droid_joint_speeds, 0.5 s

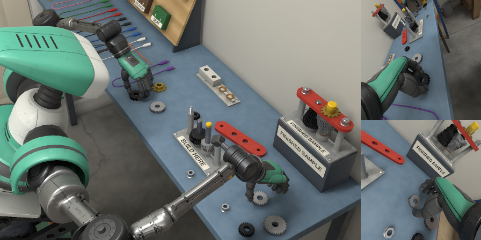R joints -26 108 67 91 101 -64 0, 652 -372 40, 2 0 -100, 95 32 2, 58, tips 15 10 125, 21 83 126, 4 83 126, -12 83 122, -27 86 109. L joints 109 80 -58 140 103 -68 7, 442 145 16, 2 -3 -100, -58 81 -3, 36, tips 15 -19 125, 21 -70 126, 4 -70 125, -12 -64 122, -28 -66 110. Torso joints 28. Base. Camera 206 -1052 1001, 23 70 -67, 95 -31 1

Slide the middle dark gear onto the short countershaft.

[0.00, 0.00, 0.00, 0.00, 0.00, 0.00, 0.00, 0.40, 0.000, 0.000, 0.000, 0.000, 0.000, 0.000, 0.000, 0.000, 0.000, 0.000, 0.000, 0.000, 0.000, 0.000, 0.000, 0.39, -0.66, 0.00, -0.29, -0.19, -0.41, 0.66, 0.79, 0.000, 0.000, 0.000, 0.000, 0.000, 0.000, 0.000, 0.000, 0.000, 0.000, 0.000, 0.000, 0.000, 0.000, 0.000, 0.000, 0.000, 0.000, 0.000]
